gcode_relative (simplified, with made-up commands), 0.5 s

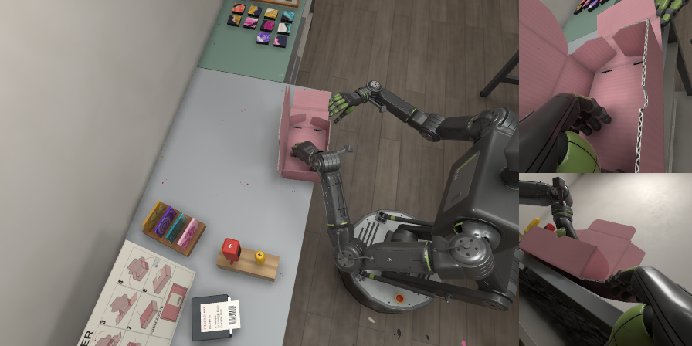R 543 -231 829, 42 76 -49, 26 42 87, 94, tips 15 -6 124, 23 106 124, 6 99 126, -12 101 121, -28 100 104. L 557 22 871, 3 -2 -100, -81 59 -4, 61, tips 14 -9 125, 24 -85 126, 4 -85 125, -13 -85 122, -28 -87 109. Base. Camera 433 628 2025, 20 -38 -90, -89 -45 -1

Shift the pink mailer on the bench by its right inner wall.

T1 G91 G1 X-34.6 Y-10.3 Z-0.8 A-0.1 B-0.1 C0.0 S96.0
T1 M100 (index) 0.3 0.5 -0.1
T1 M100 (middle) -0.9 1.1 -1.4
T1 M100 (ring) -0.5 -1.1 0.7
T2 G91 G1 X-0.4 Y-0.1 Z0.3 A0.0 B0.0 C0.0 S61.9
T2 M100 (thumb) 1.2 -1.9 -0.2
T2 M100 (index) -5.3 4.0 0.2
T2 M100 (middle) 0.2 1.1 -0.1
